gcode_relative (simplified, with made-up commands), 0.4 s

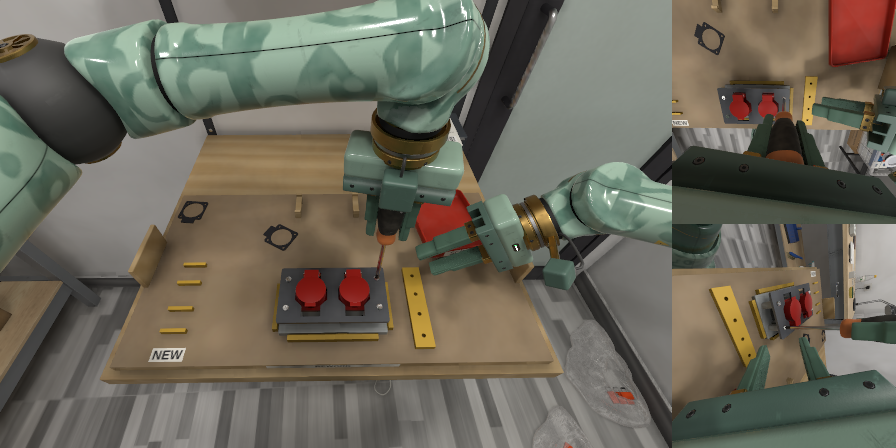R 401 -142 122, -1 82 -57, -1 57 82, 42. L 398 -66 201, 1 1 -100, -20 -98 -1, 30. Base. Head 0 50. Camera 150 0 501, 64 0 -77, 0 -100 0

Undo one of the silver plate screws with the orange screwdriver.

T2 G91 G1 X0.0 Y0.1 Z0.0 A-0.5 B0.1 C51.1 S0.0
